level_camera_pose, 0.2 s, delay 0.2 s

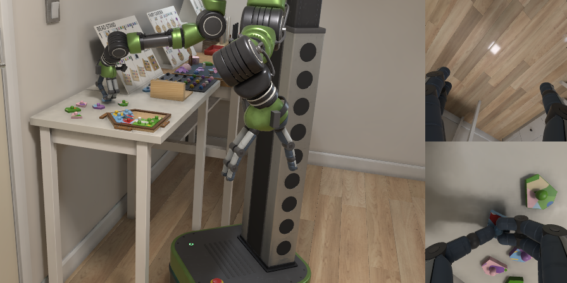R -376 571 1940, -3 100 4, 69 5 -72, 2, tips 0 -10 129, 12 9 130, -12 8 130. L 125 419 982, 0 100 0, 92 0 38, 126, tips 0 75 145, 12 -74 147, -12 -74 147. Base. Camera 589, 2 35 94, 100 -6 0
R406643735497600504569505428002t500500500i500500500m500500500 L531605496500600500592500538126t500500500i500500500m500500500 B500500500

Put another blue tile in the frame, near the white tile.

R406640735496600504568505427000t500502499i500499499
